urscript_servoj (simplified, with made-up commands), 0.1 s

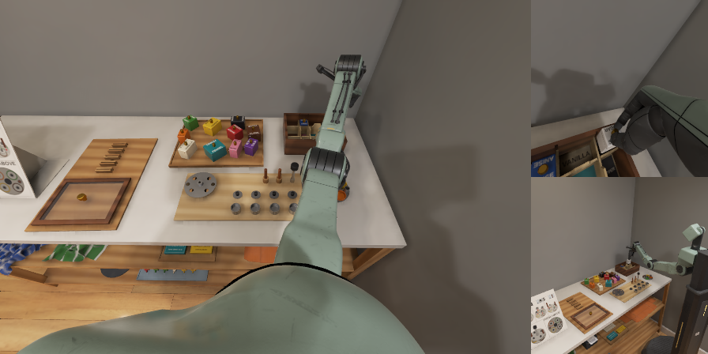R joints -1 65 50 -9 -79 30, 925 14 122, 8 16 -98, 89 -45 0, 0, tips 19 42 148, 22 68 150, 8 53 77, -13 45 75. Torso joints 471. Base. Head 20 52. Camera 101 26 624, 58 22 -78, 35 -94 0
servoj([-0.0220, 1.1414, 0.8794, -0.1600, -1.3764, 0.5251])
rq_move(255)
set_thumb([0.019, 0.042, 0.148])
set_index([0.022, 0.068, 0.150])
set_middle([0.008, 0.053, 0.077])
set_ring([-0.013, 0.045, 0.075])
set_torso([0.471])
set_base([0.000, 0.000, 0.0000])
set_head([0.3568, 0.8995])

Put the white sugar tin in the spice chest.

servoj([-0.0224, 1.1198, 0.8719, -0.1614, -1.3459, 0.5312])
set_thumb([0.021, 0.059, 0.142])
set_index([0.024, 0.049, 0.143])
set_middle([0.008, 0.053, 0.078])
set_base([0.000, 0.000, 0.0001])
set_head([0.3546, 0.8995])
